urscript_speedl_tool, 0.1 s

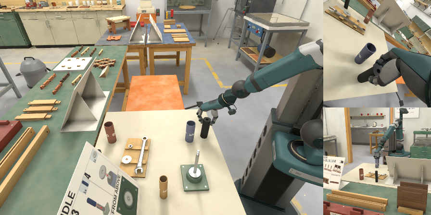R 216 592 687, 0 100 0, -89 0 46, 30, tips 15 22 124, 21 66 125, 4 68 125. Base. Camera 695, -1 59 81, 100 1 0

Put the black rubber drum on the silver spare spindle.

speedl(in_tool([0.060, -0.008, -0.140, 0.01, 0.00, -0.18]), a=5)
rq_move(221)
set_thumb([-0.011, -0.031, 0.007])
set_index([0.002, 0.023, -0.001])
set_middle([0.000, 0.000, 0.000])
set_base([0.000, 0.000, 0.00])
